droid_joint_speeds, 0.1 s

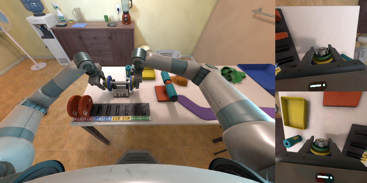R joints 76 17 -77 105 -118 97 171, 620 -1 90, 28 4 -96, -96 0 -28, 64. L joints 53 41 -45 119 -125 106 146, 612 243 88, 35 -3 -94, 94 1 35, 64. Torso joints 663. Base. Camera 133 0 577, 64 -1 -77, -1 -100 0

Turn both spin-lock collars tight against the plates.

[-0.18, -0.03, -0.13, -0.18, -0.23, -0.21, -0.11, 0.50, -0.16, -0.05, -0.11, -0.26, -0.24, -0.30, -0.18, 0.50, 0.000, -0.001, 0.000, 0.01]
